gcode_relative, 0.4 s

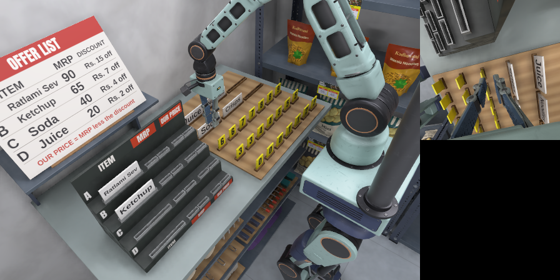R 490 89 142, -1 0 -100, 100 3 -1, 20. Base. Camera -94 656 847, 52 -48 -70, -75 -66 -10

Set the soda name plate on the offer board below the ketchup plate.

G91 G1 X56.1 Y-39.4 Z-34.5
